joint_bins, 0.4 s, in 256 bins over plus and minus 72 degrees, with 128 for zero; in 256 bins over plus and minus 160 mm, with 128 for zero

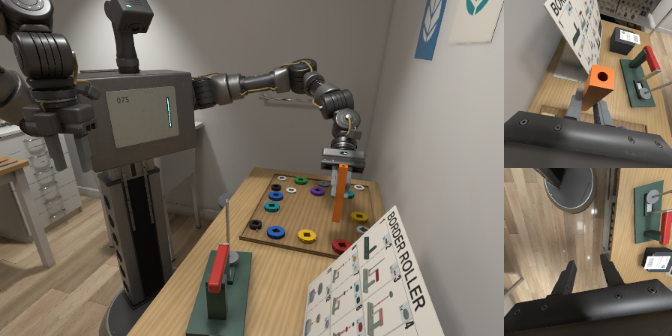R joints 149 40 -118 136 -67 40 -129, 360 -260 1153, 0 0 -100, 74 67 0, 45. L joints 107 44 -121 83 -24 25 -94, 689 245 1032, 38 -63 -68, -86 -51 -1, 19. Torso joints 728. Camera 992 -359 1377, -66 63 -40, 69 73 1

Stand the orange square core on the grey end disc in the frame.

128 128 128 128 128 129 128 104 140 126 131 158 123 102 154 0 126
